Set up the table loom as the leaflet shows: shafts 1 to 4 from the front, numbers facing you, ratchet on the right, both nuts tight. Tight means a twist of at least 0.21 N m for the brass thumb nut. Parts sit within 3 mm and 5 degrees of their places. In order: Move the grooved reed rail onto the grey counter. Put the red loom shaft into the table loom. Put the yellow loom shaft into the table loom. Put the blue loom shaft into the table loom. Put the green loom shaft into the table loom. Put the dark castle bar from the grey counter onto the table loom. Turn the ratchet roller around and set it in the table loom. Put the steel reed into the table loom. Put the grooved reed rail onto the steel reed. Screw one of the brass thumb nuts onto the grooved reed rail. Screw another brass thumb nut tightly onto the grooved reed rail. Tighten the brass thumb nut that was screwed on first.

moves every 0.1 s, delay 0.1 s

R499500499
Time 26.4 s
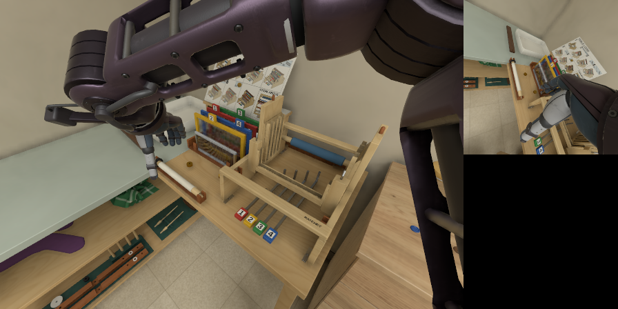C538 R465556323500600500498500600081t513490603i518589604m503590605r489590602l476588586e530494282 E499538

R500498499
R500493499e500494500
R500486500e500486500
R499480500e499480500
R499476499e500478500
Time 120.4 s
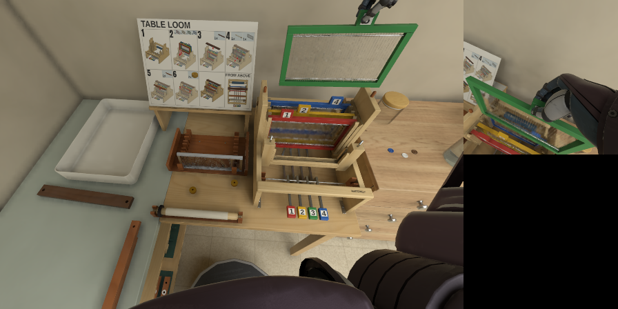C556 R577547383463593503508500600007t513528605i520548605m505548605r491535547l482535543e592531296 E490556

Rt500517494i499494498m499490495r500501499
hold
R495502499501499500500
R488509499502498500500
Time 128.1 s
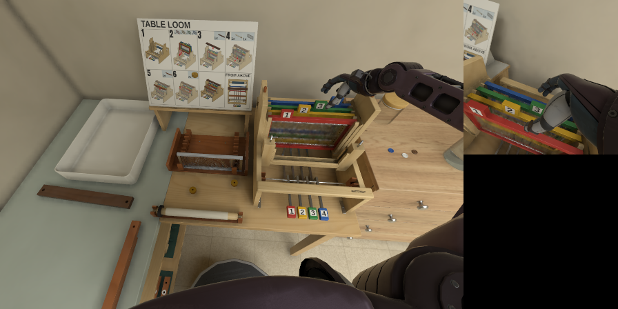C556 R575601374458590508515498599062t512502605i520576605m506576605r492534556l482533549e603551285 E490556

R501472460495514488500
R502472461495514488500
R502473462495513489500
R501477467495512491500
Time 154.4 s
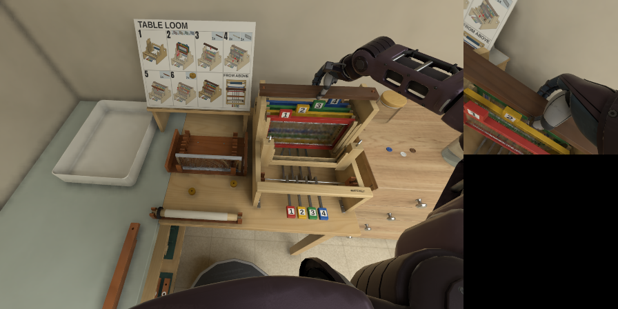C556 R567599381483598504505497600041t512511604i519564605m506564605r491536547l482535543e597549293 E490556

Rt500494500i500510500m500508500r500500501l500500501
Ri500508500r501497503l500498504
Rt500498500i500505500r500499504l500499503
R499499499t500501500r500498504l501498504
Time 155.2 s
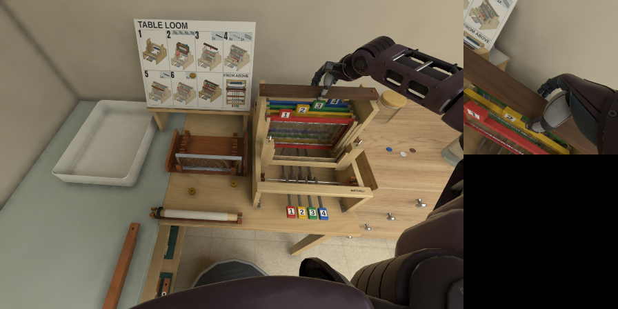C556 R567598381483598504505497600054t512506604i520573606m506572605r492534553l481534548e597549293 E490556

R490476490500494498500l501499502
R477482476500484494500
R466493465500476491500
R461502459499473489500
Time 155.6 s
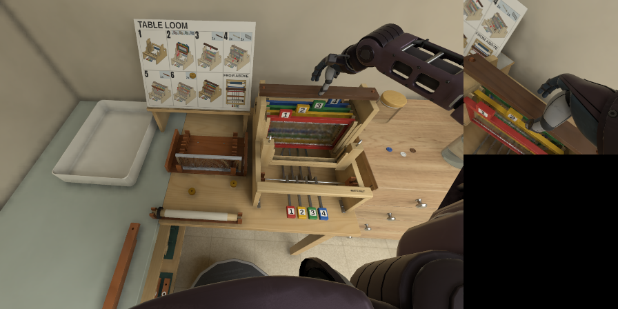C556 R563591377486599502496497600054t512506604i520573606m506572605r492534555l482533549e599547291 E490556

R458508457499472489500
R457510457499471489500
R457510457499471489500
R457510457498471489500
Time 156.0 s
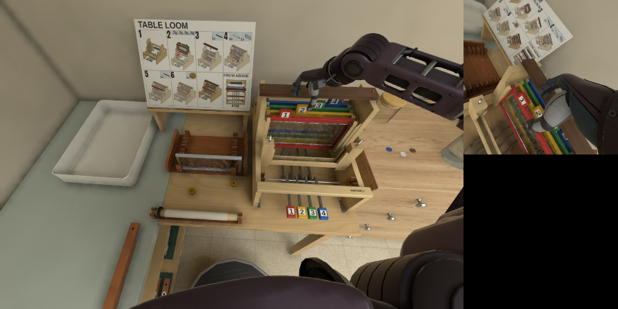C556 R548593360501600500459501591054t512506604i520573606m506572605r492534555l482533550e601547288 E490556

R458511457498471489500
R458511456498471490500
R457511455499470490500
R458511456499471489500
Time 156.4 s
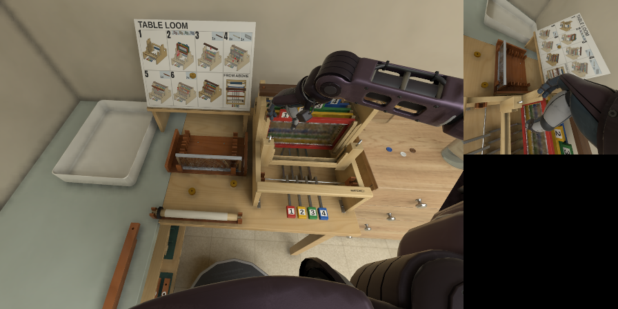C556 R532597343516599502427511568054t512506604i520573606m506572605r492534555l482533550e599548292 E490556

R458512457499471489500
R458513458499470490500
R458515459499468490500e466490531
R458519461499467491500e459490532
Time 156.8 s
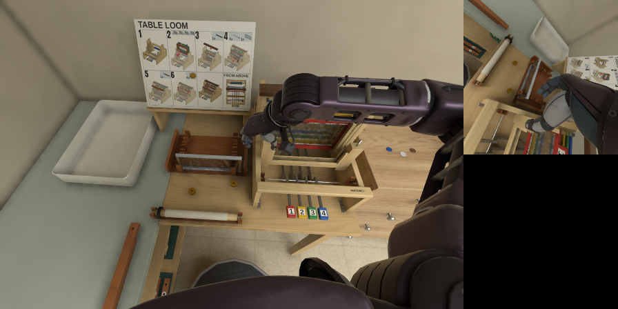C556 R516602326528595511408523533054t512506604i520573606m506572605r492534555l482533550e590549301 E490556

R460521466500466492500
R462525470500466494500
R465527474500465496500
R467529478500465497500
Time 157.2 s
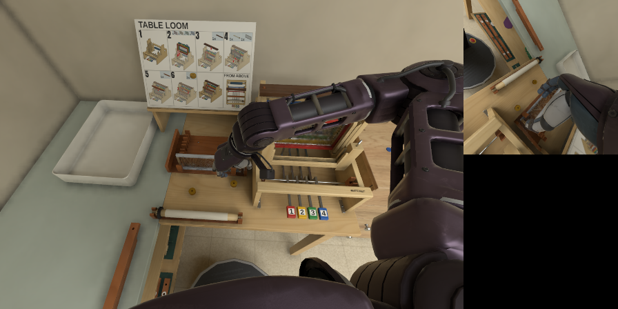C556 R500611312531592526407535488054t512506604i520573606m506572605r492534555l482533550e572548313 E490556

R469531482500465498500
R470533486500465499500
R472534489500465500500e465514507
R473536490500464500500
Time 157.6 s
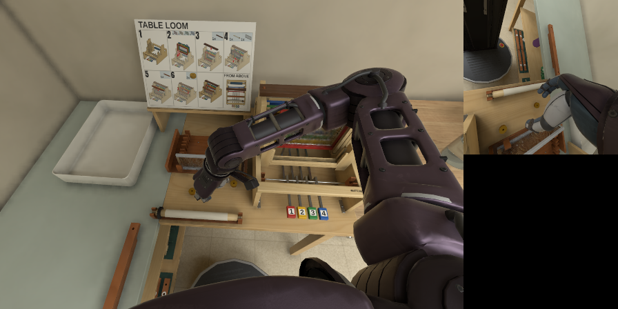C556 R487623305518591538425538446054t512506604i520573606m506572605r492534555l482533550e557555318 E490556

R473535492500465500500
R473536492500465500500
R473538492500465501500
R474541492500466501500
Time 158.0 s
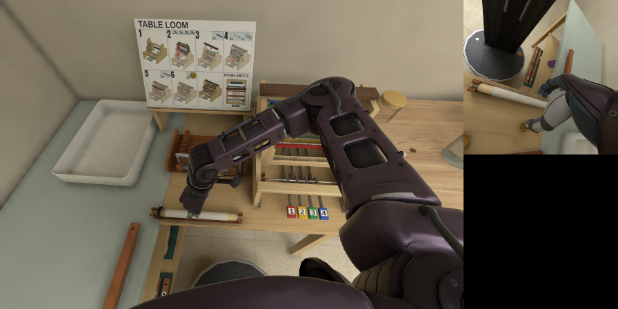C556 R476638302498591542460538416054t512506604i520573606m506572605r492534555l482533550e542561319 E490556

R479544495501473501500
R486547498501483500500e482538485
R493547501
R497542503500498500500
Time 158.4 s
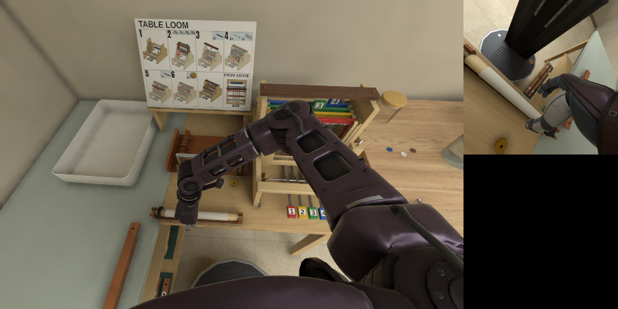C556 R467656300482591538493537408054t512506604i520573606m506572605r492534555l482533550e530574316 E490556

R498531504
R498519504
R498511503
R499505502
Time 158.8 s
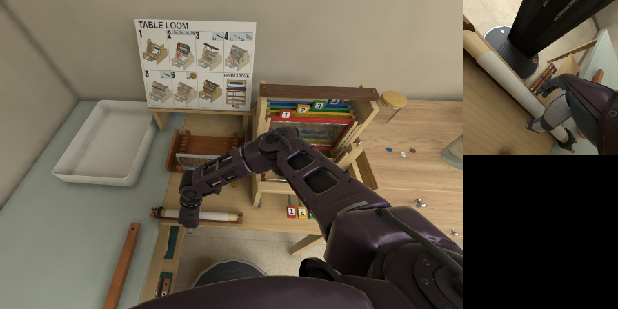C556 R466670302482591537495537407054t512506604i520573606m506572605r492534555l482533550e527584310 E490556

R499503500
hold
hold
R500499500
